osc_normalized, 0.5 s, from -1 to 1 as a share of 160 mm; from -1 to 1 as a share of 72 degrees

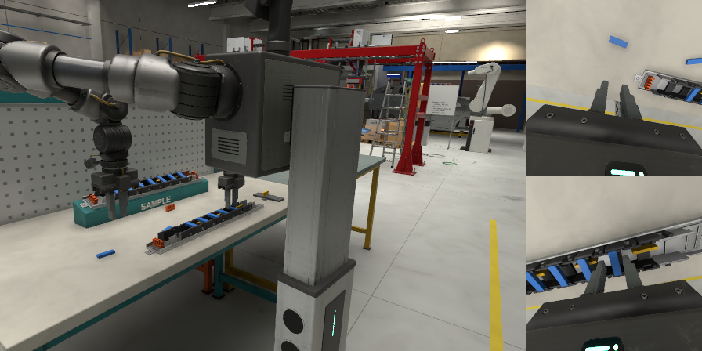R 387 -176 54, 0 -1 -100, 9 -100 1, 30. L 353 300 146, 0 0 -100, 11 -99 0, 22. Base. Camera -505 712 476, 62 -75 -23, -76 -64 4

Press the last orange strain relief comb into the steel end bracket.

[0.557, 0.290, 0.075, 0.003, -0.002, -0.429, 0.44, 0.000, 0.000, 0.000, 0.000, 0.000, 0.000, 0.59, 0.000, 0.000, 0.000]
